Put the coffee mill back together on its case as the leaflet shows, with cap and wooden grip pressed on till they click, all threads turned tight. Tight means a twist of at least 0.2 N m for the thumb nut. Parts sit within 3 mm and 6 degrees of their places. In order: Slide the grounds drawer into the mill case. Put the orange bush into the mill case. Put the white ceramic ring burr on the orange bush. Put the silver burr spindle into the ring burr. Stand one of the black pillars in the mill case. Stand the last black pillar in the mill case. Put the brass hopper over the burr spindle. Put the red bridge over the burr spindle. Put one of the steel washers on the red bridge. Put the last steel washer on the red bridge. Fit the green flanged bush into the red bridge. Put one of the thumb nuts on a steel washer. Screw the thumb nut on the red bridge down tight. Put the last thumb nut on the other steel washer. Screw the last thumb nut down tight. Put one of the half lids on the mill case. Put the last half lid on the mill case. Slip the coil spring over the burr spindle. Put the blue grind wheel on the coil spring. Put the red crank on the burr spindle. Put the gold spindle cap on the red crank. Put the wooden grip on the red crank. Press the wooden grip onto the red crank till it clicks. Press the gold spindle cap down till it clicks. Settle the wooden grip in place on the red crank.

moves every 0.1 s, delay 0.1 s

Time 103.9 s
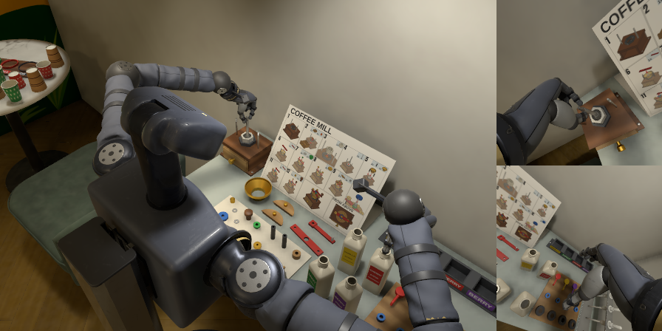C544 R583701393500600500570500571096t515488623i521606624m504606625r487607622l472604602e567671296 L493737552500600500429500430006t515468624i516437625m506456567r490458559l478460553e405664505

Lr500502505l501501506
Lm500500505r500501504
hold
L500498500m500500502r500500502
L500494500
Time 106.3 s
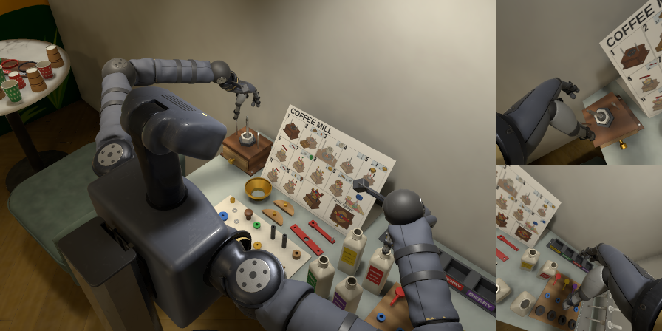C544 R583701393500600500570500571096t515488623i521606624m504606625r487607622l472604602e567671296 L493728552500600500429500430094t515509624i521398625m504403626r490460566l479461559e403661504

hold
Lm500499500
hold
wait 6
L501495495t500489501i500506501m500506500
L503491489500502500500t500483501i500512501m500512500
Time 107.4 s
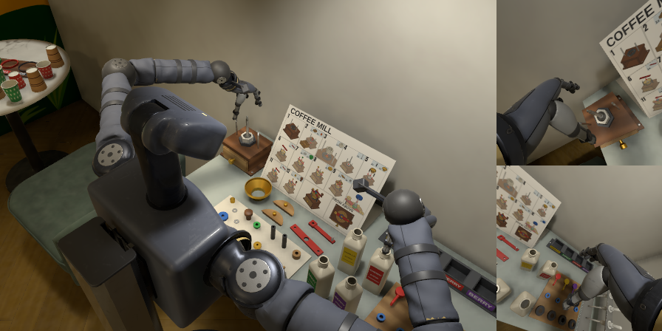C544 R583701393500600500570500571096t515488623i521606624m504606625r487607622l472604602e567671296 L493728552500600500429500430096t515512623i524394624m506394625r490460566l479461559e403661504

L505492476500506500500t500484501i500513501m500512500
L507497464500508501500t500486500i500512500m500512500e494495498
L509503455500510500500t500486500i500512500m500512500e494496498
L510507450500511500500t500487500i500511500m500512500e497498499
L510510447499512500500t500488500i500512500m500512500e500501500
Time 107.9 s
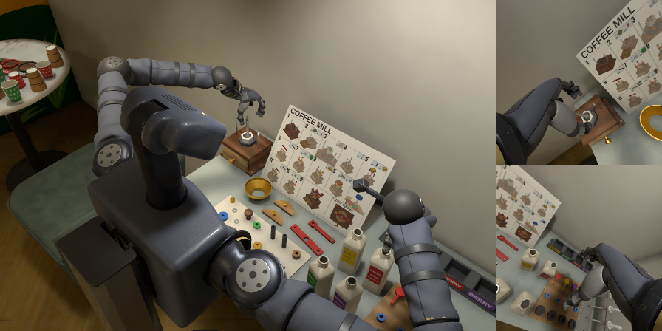C544 R583701393500600500570500571096t515488623i521606624m504606625r487607622l472604602e567670296 L497726535500600501420500440058t515487624i524415625m506414625r490460566l479461559e401659503

L511512447499512500500t500490500i500512500m500512500e503501501
L511514447499512500500t500492500i500512500m500512500e507502502
L511514448500512500500t500500499i500502500m500501500e509503503
L511514448500512500500t501487497i499507498m500507498r500500498l500499499e514502503
L510515448499511500500t499500500i500501500m500502500r500501500l500500501
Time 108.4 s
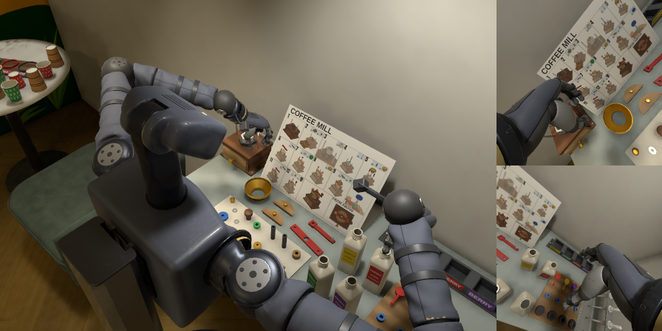C544 R583701393500600500570500571096t515488623i521606624m504606625r487607622l472604602e567670296 L503733507500600501409500459033t515476624i524428626m506427625r490460566l479461559e403660504

L510515449499511500500t501488497i499509498m500508498r500500499l500500499
L510516449500512500500t499504502i501500501m500501501r500500501l500500501
L511517449500512500500t501494499i500503499m500504499r500499500l500500499
L510518449499511500500t501484495i499508498m500508497r500500497l500499498e532509502
L510518450499511500500t500504501i500499501m500499501r500500501l501500500e533511501
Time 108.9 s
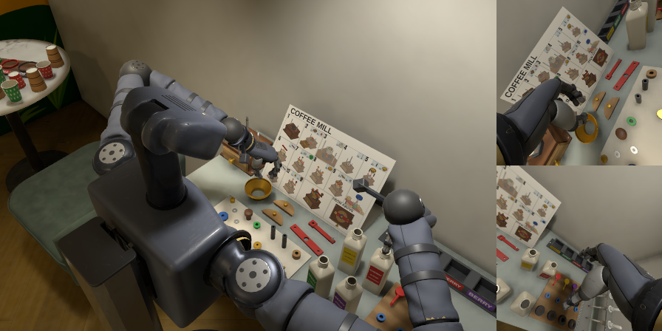C544 R583701393500600500570500571096t515488623i521606624m504606625r487607622l472604602e567671296 L509742479500600501402500479019t516468623i523435624m506434624r490460565l478461559e415664506

L510519451500511500500e535513500
L509521455500510500500r500500502l500500501
L508521461499509499500l500500501
L506522471499507499500
L504522481500505500500
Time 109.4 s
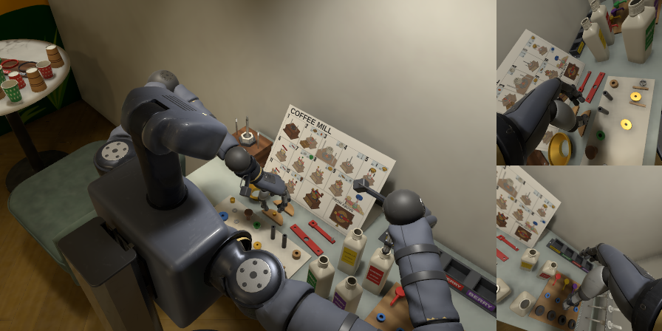C544 R584701393500600500570500571096t515488623i521606624m504606625r487607622l472604602e567670296 L514752455500600500400500498026t515473624i523433626m506432625r490460566l479461559e433672505

L501519491
L500514497
L500507500
hold
hold
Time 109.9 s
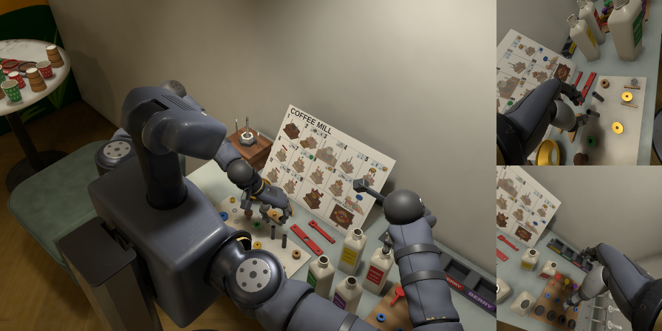C544 R583701393500600500570500571096t515488623i521606624m504606625r487607622l472604602e567671296 L515760452500600500400500501026t515474624i523433626m506432625r490460566l479461560e437680504

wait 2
L499504501
L499508501
L499514500e501509499
L499519499e503512498
L499523500500500499500e500517498
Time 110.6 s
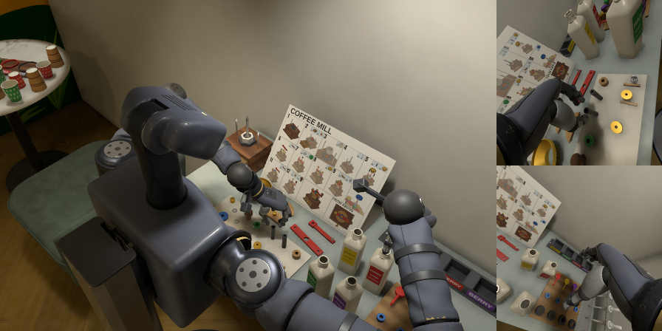C544 R583701393500600500570500571096t515488623i521606624m504606625r487607622l472604602e567670296 L515764452500600500400500501026t515474624i523433626m506432625r490460566l479461560e437682504

L500524500e501518497
L500521500
L500517500
L500511500
L500505500
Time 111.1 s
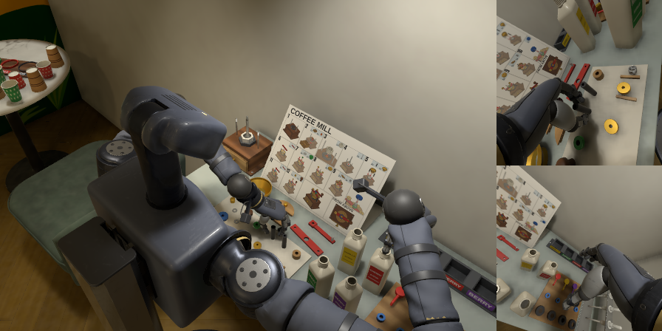C544 R583701393500600500570500571096t515488623i521606624m504606625r487607622l472604602e567670296 L515775452500600500400500501026t515474624i523433626m506432625r490460566l479461560e438690503

L500501500
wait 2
Lt500494500i500506500m500505500
hold
Lt500494500i500507500m500505500
Lt500495500i500507500m500506500
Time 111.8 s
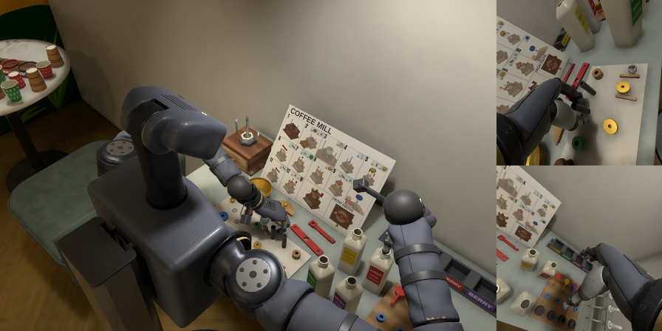C544 R583701393500600500570500571096t515488623i521606624m504606625r487607622l472604602e567670296 L515776452500600500400500501018t515470625i524437626m506436626r490460566l479461560e438691503

Lt500496500i500507500m500505500
Lt500495500i500507500m500506500
Lt500500499i500501499m500506500
Lm500506500
Lt500500499m500504499
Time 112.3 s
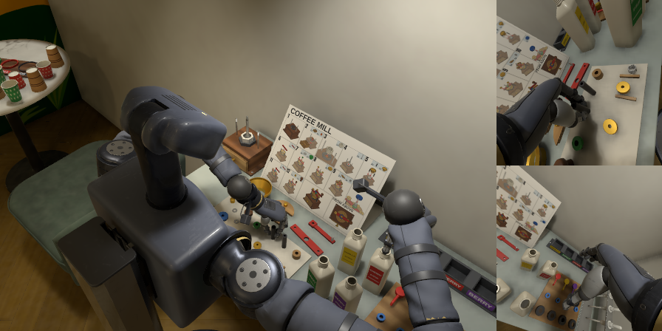C544 R583701393500600500570500571096t515488623i521606624m504606625r487607622l472604602e567670296 L515776452500600500400500501008t515466625i524443627m506444626r490460566l479461560e438691503

Lt500492499i499507499m500501499l500500499
Lt501487497i499509498m500502498r500500497l500500497
Lt501489498i499507499m500501499
Lt501489497i498507498m499503498r500500497
Lm499504498r500500497l501499498
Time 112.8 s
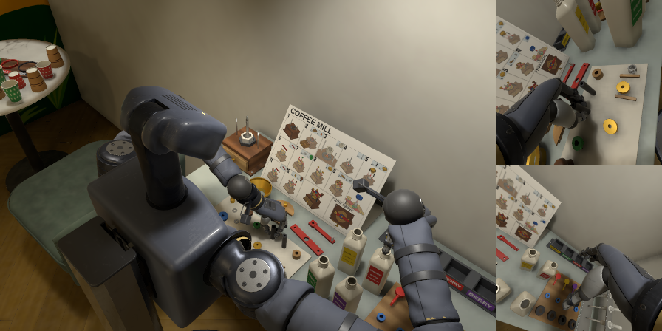C544 R583701393500600500570500571096t515488623i521606624m504606625r487607622l472604602e567670296 L515776452500600500400500501006t515466625i525445626m507445626r490460564l478461557e438691503

Ll501499498
Lt502489497r500500497l501499498
Lr500500497l500500498
Lt501495499i499504499m500502499r500500499l500500499
Lt500501500i500501500m500501500r500500501l500500501
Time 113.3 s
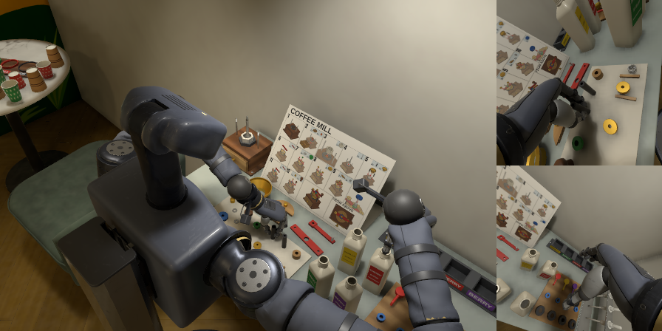C544 R583701393500600500570500571096t515488623i521606624m504606625r487607622l472604602e567670296 L515776452500600500400500501006t514465625i524445627m506445625r490460560l479460554e438691503

Lt500502500i500499500m500498500
Lt500502500i500497500m500497500
Lt500503500i500495500m500495500r500500501
Lt500507499i501489499m500492500r500500502l500500501
Lt501507499i499489499m500491500l500501502
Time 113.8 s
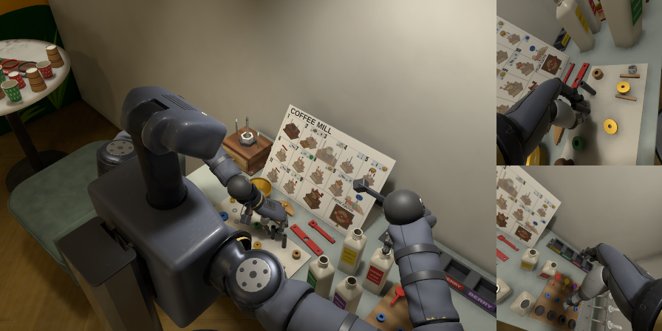C544 R583701393500600500570500571096t515488623i521606624m504606625r487607622l472604602e567670296 L515776452500600500400500500014t514469625i524441627m506441626r490460561l479460555e438691503

Lt501504500i499493499r500500502l500501503
Lt501501500r500500502
Lr500500502
Lt500499500r500500502l501500501
hold
